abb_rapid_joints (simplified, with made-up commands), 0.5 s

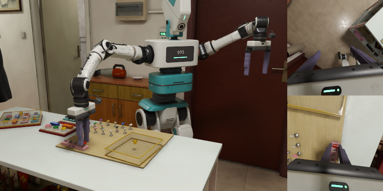R joints -65 120 9 47 145 -63 -72, 411 -683 49, 0 0 -100, 57 -82 0, 27. L joints 124 34 -111 75 -63 97 -143, 521 235 313, 0 0 -100, 0 -100 0, 128. Torso joints 359. Base. Camera 1497 -923 538, -87 43 -25, 44 90 0
T_ROB_R: MoveAbsJ [-64.8,119.9,9.1,46.7,145.1,-62.6,-72.3], v10, fine, tool0;
T_ROB_R: g_MoveTo 27.5;
T_ROB_L: MoveAbsJ [124.2,34.5,-110.9,75.5,-63.2,96.8,-142.6], v10, fine, tool0;
T_ROB_L: g_MoveTo 128.0;
Set_torso [358.5];
Set_base [0.0,0.0,0.0];

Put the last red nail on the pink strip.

T_ROB_R: MoveAbsJ [-58.1,118.2,5.9,48.6,142.4,-64.4,-50.5], v60, fine, tool0;
T_ROB_R: g_MoveTo 23.6;
Set_base [0.1,0.0,0.0];
